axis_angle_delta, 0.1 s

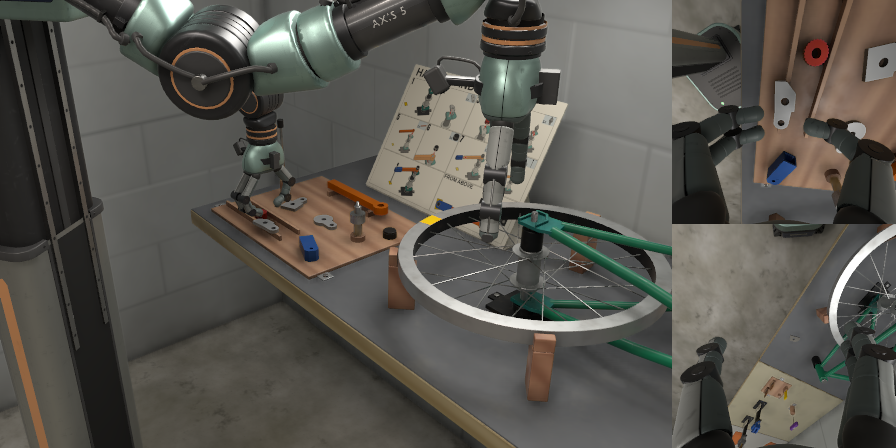R 619 -136 1159, 0 0 -100, 0 100 0, 126, tips 0 -75 146, 12 74 147, -12 74 147. L 122 357 858, 0 0 -100, 48 88 0, 39, tips 0 28 130, 12 -27 131, -12 -27 131. Base. Camera 681 -831 1461, -29 85 -44, 95 32 -2

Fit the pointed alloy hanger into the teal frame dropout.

right position: 0.0 0.0 0.0
left position: -0.1 -0.1 -0.4; gripper: 3.9; thumb: 0.0 0.0 0.0; index: 0.0 0.0 0.0; middle: 0.0 0.0 0.0
base: 0.0 0.0 0.0
